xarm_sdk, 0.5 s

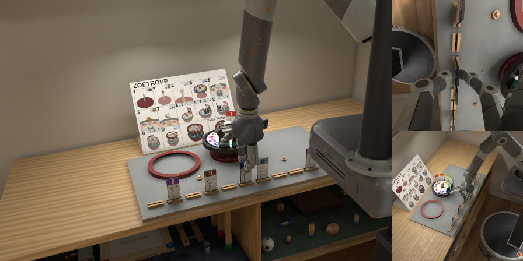R 416 243 851, 11 2 -99, 99 13 11, 0, tips 0 -12 176, 30 123 158, 0 9 178, -30 123 158. Base. Camera -548 529 1414, 91 -13 -40, -17 -98 -7
arm.set_servo_cartesian([415.6, 242.7, 851.3, 173.5, 0.0, 97.4])
arm.set_gripper_position(0)
arm.move_thumb(0.0, -12.4, 176.1)
arm.move_index(30.3, 123.0, 158.0)
arm.move_middle(0.0, 9.5, 178.3)
arm.move_ring(-30.3, 122.9, 158.5)
base.move(0.0, 0.0, 0.0)

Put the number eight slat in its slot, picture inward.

arm.set_servo_cartesian([415.8, 243.1, 871.4, 173.5, 0.0, 97.4])
arm.move_thumb(0.0, 8.6, 164.1)
arm.move_index(30.3, 107.6, 168.7)
arm.move_middle(0.0, -23.5, 158.3)
arm.move_ring(-30.3, 107.3, 169.4)
